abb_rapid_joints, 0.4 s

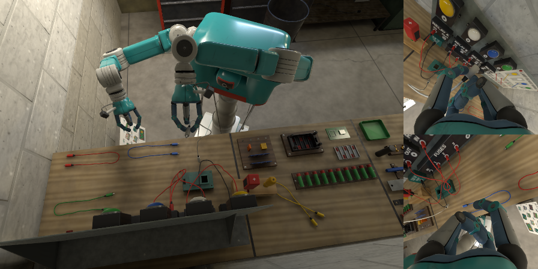R joints 53 62 -17 106 -95 88 1, 517 -279 1107, 43 42 -80, -57 -56 -60, 0, tips 0 22 80, 15 0 123, 0 -8 98, -15 0 123. L joints 135 16 -85 56 -97 99 86, 527 -22 1315, 70 31 -65, 59 26 76, 0, tips 0 -22 80, 14 0 124, 0 8 98, -7 0 121. Torso joints 443. Base. Camera 765 112 1860, -39 -15 -91, -37 93 1
T_ROB_R: MoveAbsJ [52.9,62.1,-17.1,106.0,-95.3,87.8,1.4], vmax, fine, tool0;
T_ROB_R: g_MoveTo 0.0;
T_ROB_R: Set_thumb [0.0,22.3,79.9];
T_ROB_R: Set_index [15.3,0.0,122.9];
T_ROB_R: Set_middle [0.0,-7.6,97.8];
T_ROB_R: Set_ring [-15.4,0.0,123.3];
T_ROB_L: MoveAbsJ [134.9,15.5,-84.5,56.0,-97.3,99.1,85.9], vmax, fine, tool0;
T_ROB_L: g_MoveTo 0.0;
T_ROB_L: Set_thumb [0.0,-21.9,79.7];
T_ROB_L: Set_index [14.2,0.0,124.5];
T_ROB_L: Set_middle [0.0,8.0,97.6];
T_ROB_L: Set_ring [-7.1,0.0,121.1];
Set_torso [443.3];
Set_base [0.0,0.0,0.0];

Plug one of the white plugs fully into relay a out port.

T_ROB_R: Set_thumb [0.0,23.6,85.4];
T_ROB_R: Set_index [15.2,0.0,123.0];
T_ROB_R: Set_middle [0.0,-17.3,87.4];
T_ROB_R: Set_ring [-15.3,0.0,123.3];
T_ROB_L: MoveAbsJ [134.5,15.4,-84.6,56.2,-97.3,98.9,86.3], vmax, fine, tool0;
T_ROB_L: Set_thumb [0.0,-23.4,85.1];
T_ROB_L: Set_index [-1.6,0.0,116.4];
T_ROB_L: Set_middle [0.0,16.9,86.8];
T_ROB_L: Set_ring [9.3,0.0,109.9];
